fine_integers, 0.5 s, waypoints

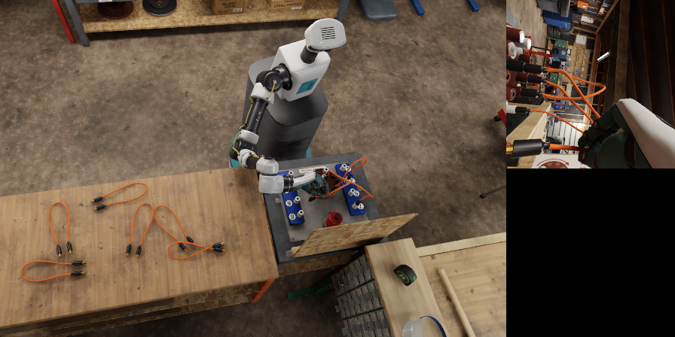R 623 -238 1093, 79 52 -33, -41 84 36, 0, tips 15 36 126, 24 51 126, 3 52 126, -10 43 56, -22 41 51. Base. Camera 955 -844 2387, -37 28 -89, 43 90 10
62280,-23768,109347,-1930,19516,6573,27,1517,3580,12550,2388,5056,12582,306,5159,12614,-1000,4298,5575,-2178,4139,5114,0,0,0

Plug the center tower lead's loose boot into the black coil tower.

67647,-20741,110700,-3522,16569,4843,0,1737,6229,11555,2023,3780,12119,482,3979,11953,-992,4259,5583,-2140,4138,5119,-8,-19,-2
